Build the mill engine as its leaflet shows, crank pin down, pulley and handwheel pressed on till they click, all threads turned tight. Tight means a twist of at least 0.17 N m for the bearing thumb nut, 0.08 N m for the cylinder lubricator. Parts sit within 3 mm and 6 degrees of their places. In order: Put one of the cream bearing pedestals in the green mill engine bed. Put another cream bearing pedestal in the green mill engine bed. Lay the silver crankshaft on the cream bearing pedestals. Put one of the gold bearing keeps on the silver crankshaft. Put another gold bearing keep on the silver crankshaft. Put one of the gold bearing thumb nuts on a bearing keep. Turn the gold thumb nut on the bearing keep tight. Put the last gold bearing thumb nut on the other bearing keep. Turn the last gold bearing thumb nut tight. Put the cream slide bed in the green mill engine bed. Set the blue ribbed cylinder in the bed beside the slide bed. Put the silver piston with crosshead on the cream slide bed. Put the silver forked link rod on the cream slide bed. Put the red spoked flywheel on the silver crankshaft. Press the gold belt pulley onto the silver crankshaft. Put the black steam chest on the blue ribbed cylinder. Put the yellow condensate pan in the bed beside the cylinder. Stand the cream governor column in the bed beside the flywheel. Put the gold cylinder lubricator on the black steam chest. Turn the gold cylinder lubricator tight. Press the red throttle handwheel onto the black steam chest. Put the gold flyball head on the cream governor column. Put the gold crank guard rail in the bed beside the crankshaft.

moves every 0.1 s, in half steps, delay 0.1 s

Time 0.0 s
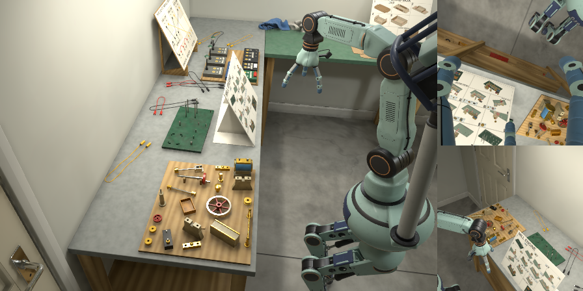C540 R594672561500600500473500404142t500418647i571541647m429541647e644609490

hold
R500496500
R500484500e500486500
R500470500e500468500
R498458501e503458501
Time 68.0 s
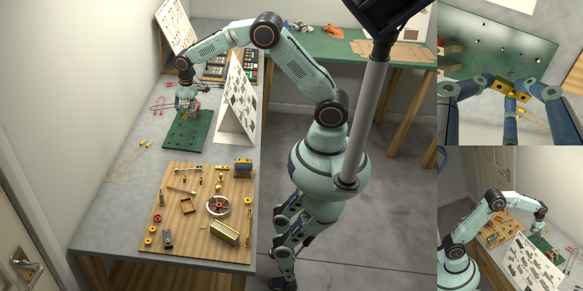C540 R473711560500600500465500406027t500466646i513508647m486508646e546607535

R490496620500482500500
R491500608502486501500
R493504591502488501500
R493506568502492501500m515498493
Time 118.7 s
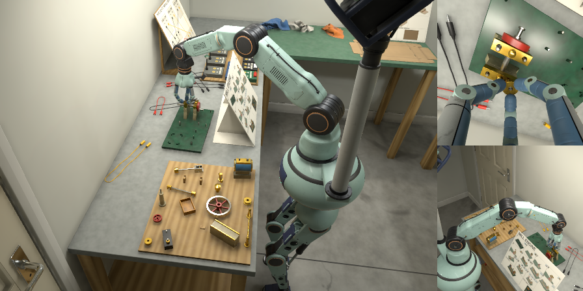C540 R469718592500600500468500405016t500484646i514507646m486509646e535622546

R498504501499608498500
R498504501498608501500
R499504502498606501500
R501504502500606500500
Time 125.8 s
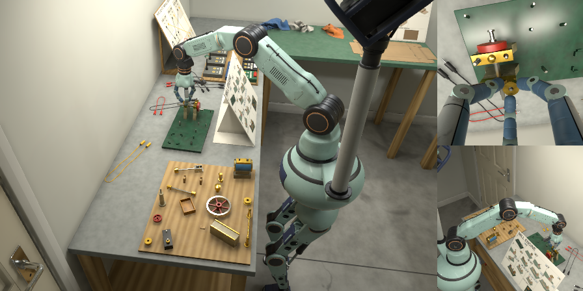C540 R469718592500600500426500433021t500482647i517510647m484509647e535622546

Rt500505497i492495496m506497497
Rt500509495i487493493m510494494
Ri488493494
hold
R500502500500502500500t500506497i492495496m506497497
R500502500500520500500m505498498
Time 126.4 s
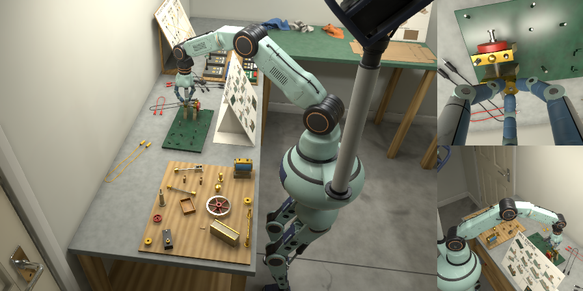C540 R469718592499600500426500433017t500484646i515509647m486507645e535622546

R500502500499544498500t500505498
R500504500499570498500
R498506501500588500500m504497498
R498506501498598501500t500503499i492497497m505496497
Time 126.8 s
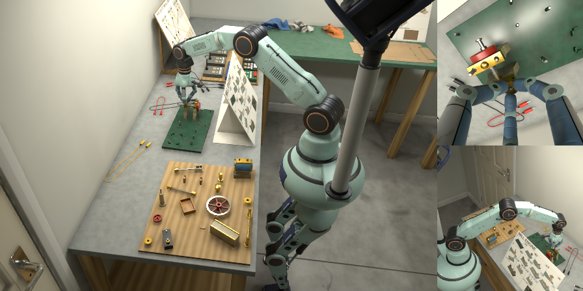C540 R469718592500600500403500475012t500488645i514506645m488508645e534622546

R501506502498602501500m506496497
R501506502500600500500t500504498i490496495m507495496
R501506502500600500500t500504498i489496495m508495496
R501506502500600500500t500505498i488495494m510494495
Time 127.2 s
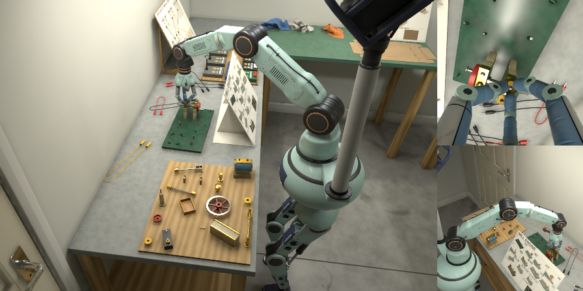C540 R469718592500600500408500540011t500489644i513506645m488507645e534622546

R501506502500600500500t500506497i487495493m511494494
R501506502500600500500
R501506502500600500500
R501506502500600500500
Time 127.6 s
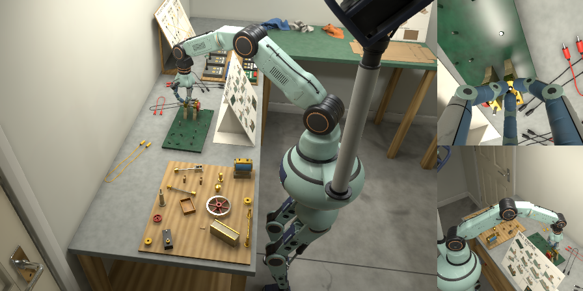C540 R468718592500600500460500592011t500489644i514506646m488507645e534622546

R501506502500600500500
R501506504500602500500
R501506504500602500500
R501506502500602500500
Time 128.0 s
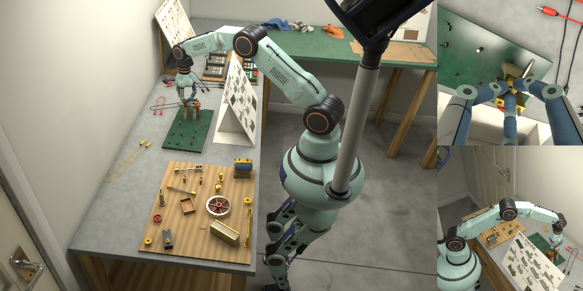C540 R468718592500600500534500594011t500488644i514505645m488507645e534622546

R501506502500600500500
R501506502500600500500
R501506502500600500500
R501506502500600500500
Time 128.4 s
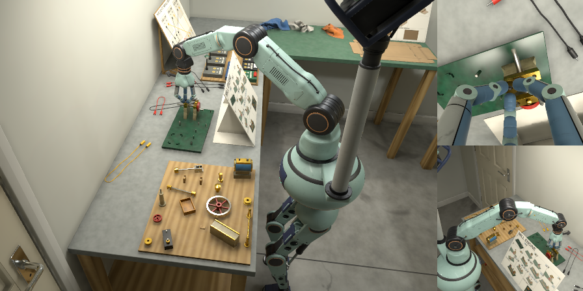C540 R468718592500600500589500545011t500488644i514505645m488507645e534622546

R501506502500598500500
R501506502500584500500
R501506502500564500500
R501506502500538500500
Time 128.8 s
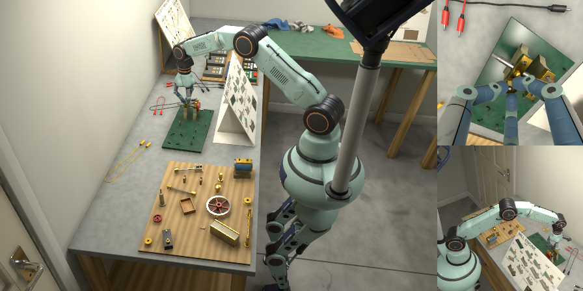C540 R468718592500600500598500481011t500489644i515503645m489509645e535622546

hold
R500500500500498500500
hold
hold
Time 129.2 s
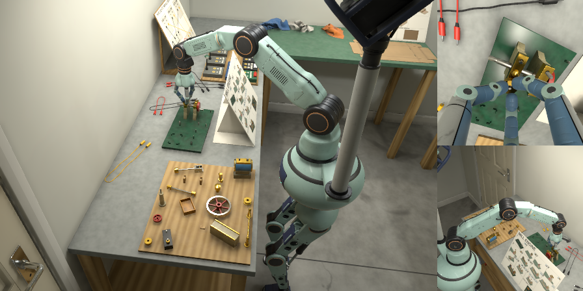C540 R468718592500600500596500473011t500489644i515503645m489509645e535621546

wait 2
R499500502i487496494
R499500502502498499500t500503499i490498496m506494496
R499500502502480499500t500495501i499503499m498498499
R499502502500456500500t500488502i506507501m492502501
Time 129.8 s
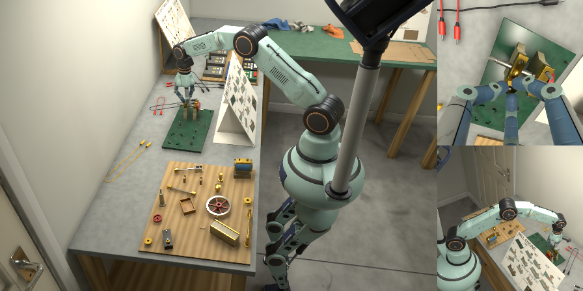C540 R468718592500600500598500479012t500488644i514504645m488509645e535622546

R499502502500430500500t500487502i508509501m490504501
R500500500502412499500m492504502
R502500499502404499500
R502500499500404500500
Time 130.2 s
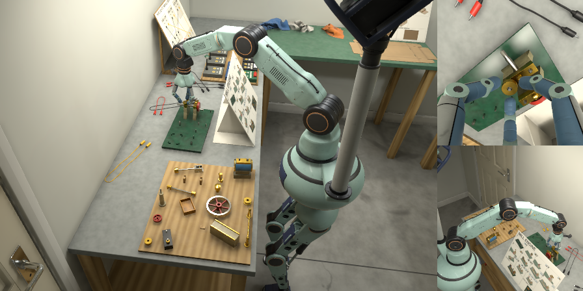C540 R468718593500600501595500531032t500476646i521512646m479512646e534622546

R500500500500406500500
R500500500500406500500
R500500500499404498500
R500500500502404499500
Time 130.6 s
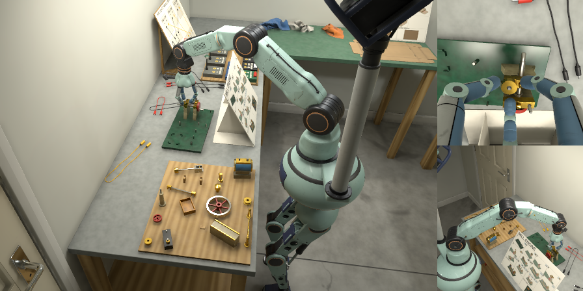C540 R468718592500600500551500586034t500475646i522513646m479512647e535622546

R500500500500404500500
R500500500500406500500
R500502500500422500500
R500502500500444500500
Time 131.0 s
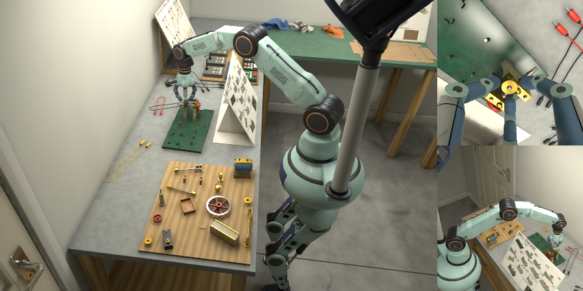C540 R468718592500600500483500599034t500475646i522513646m479512647e535622546

R500508500500468500500
R500514500
R500510500
R500504500
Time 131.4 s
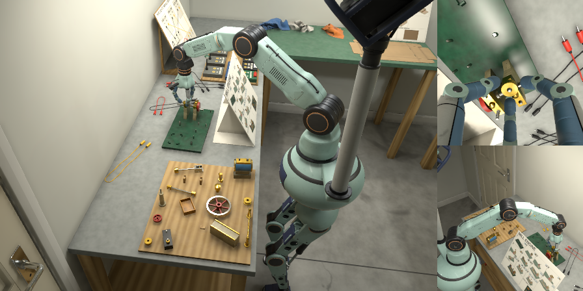C540 R468720592500600500463500593034t500475646i522513646m479512647e534623547

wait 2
Rt500505500i496498500m505497500
hold
Rt500505500i496498500m505497500
Rt500505500i496498500m505497499
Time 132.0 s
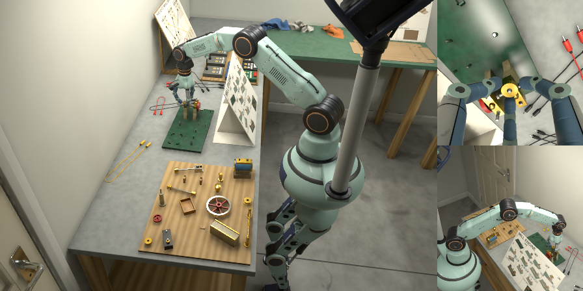C540 R468720592500600500464500593028t500479646i519511646m481510647e534623547

Rt500501500i496498500m506498499
Rt500499500i496498501m506498500
Rt500502499i499499499m502500499
Rt500510496i492495495m510496495
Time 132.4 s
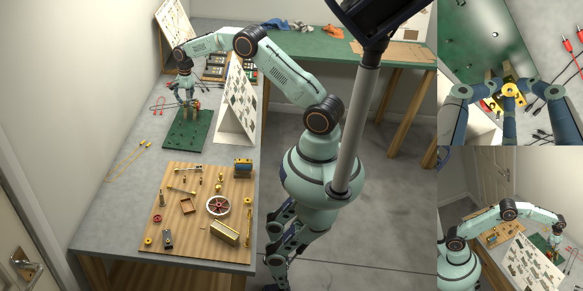C540 R469720593500600500464500593022t500480647i516510647m484508647e534623547

Rt500517492i483490489m518491489
Rt500520490i479487486m523488485
R498500501500506500500
R498500501500520500500t500518491m522489486
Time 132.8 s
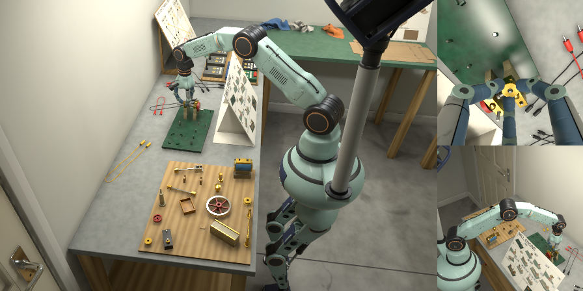C540 R469720592500600500464500593018t500483646i515509646m485507646e534623547

R498498501500530500500
R498498501500534500500i479488487
R498500501500534500500
R496498501500534500500i477490487m519487487
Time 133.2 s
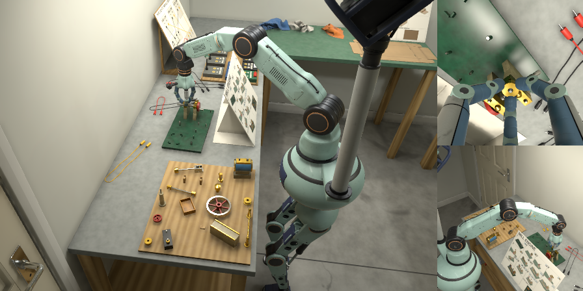C540 R469720592500600500485500599018t500483646i517507646m488508646e534623547

R496498501500528500500
R496500501501520502500
R496500501502514501500i476491486m517485487
R496498501502512499500
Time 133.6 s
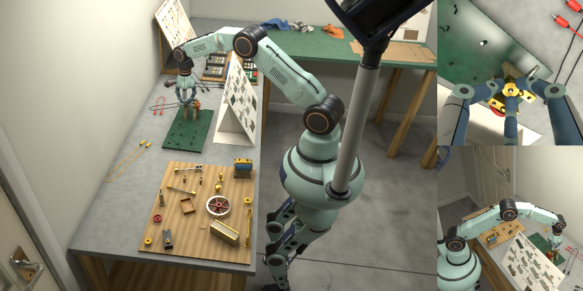C540 R469720592500600500504500600018t500483646i517507646m488509646e534622546

R496498501500512500500
R497500503500514500500
R497500503500514500500i475492486
R496498501501512502500
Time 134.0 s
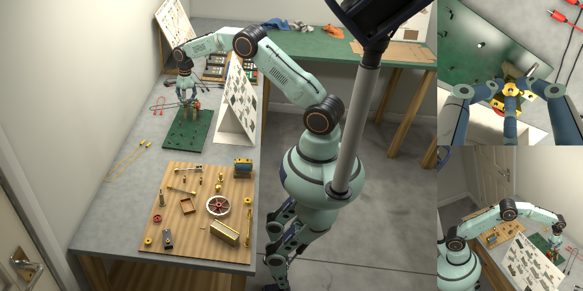C540 R469720592501600500511500599018t500483646i517507646m487507645e534623546

R497498503501512502500
R497500503500514500500
R495500503500514500500
R498500501500500500500t501518491i475493486m517486488
